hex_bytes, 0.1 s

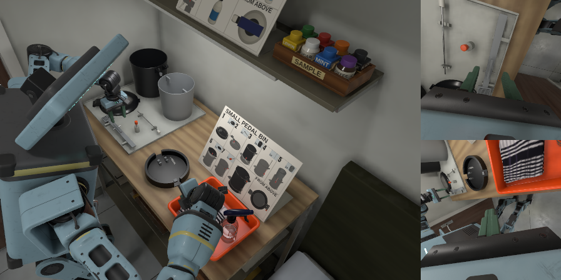R -45 883 593, -35 77 54, 47 64 -61, 0. L -392 1017 1124, 1 100 -1, -75 0 -66, 50. Base. Camera 1137, 3 72 70, 100 -5 0

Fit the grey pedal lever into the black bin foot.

800800800800800800FFF7EB8058738008008008C0800800800
